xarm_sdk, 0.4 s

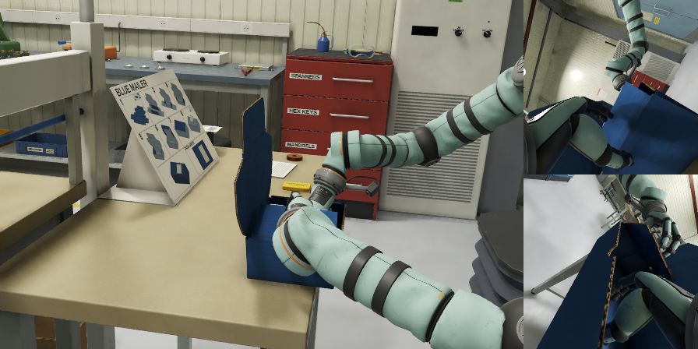R 495 -56 815, 22 -5 -98, 34 94 3, 49, tips 10 7 104, 16 68 105, 4 69 105. L 516 74 890, 32 -62 -72, 2 76 -65, 62, tips 12 -4 104, 18 -76 105, 3 -81 104. Base. Camera 427 946 1255, 15 -94 -29, -98 -17 4
right.set_servo_cartesian([495.4, -56.1, 814.7, 178.2, 12.6, 159.5])
right.set_gripper_position(517)
right.move_thumb(9.8, 6.9, 103.6)
right.move_index(16.2, 68.1, 105.0)
right.move_middle(3.7, 68.9, 105.0)
left.set_servo_cartesian([515.6, 74.3, 890.4, -138.2, 14.6, -168.6])
left.set_gripper_position(658)
left.move_thumb(12.2, -3.6, 104.3)
left.move_index(17.9, -76.0, 105.0)
left.move_middle(3.4, -81.2, 104.1)
base.move(0.0, 0.0, 0.0)

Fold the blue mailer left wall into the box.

right.set_servo_cartesian([496.7, -58.3, 801.2, 178.9, 12.4, 159.7])
right.set_gripper_position(496)
right.move_thumb(12.9, 10.1, 104.6)
right.move_index(17.4, 68.7, 105.6)
right.move_middle(3.7, 68.8, 104.9)
left.set_servo_cartesian([526.1, 63.3, 878.0, -142.2, 18.1, -166.9])
left.set_gripper_position(628)
left.move_thumb(12.3, -3.4, 104.3)
left.move_index(18.0, -75.2, 104.9)
left.move_middle(3.4, -75.2, 105.1)
base.move(0.0, -0.1, 0.0)
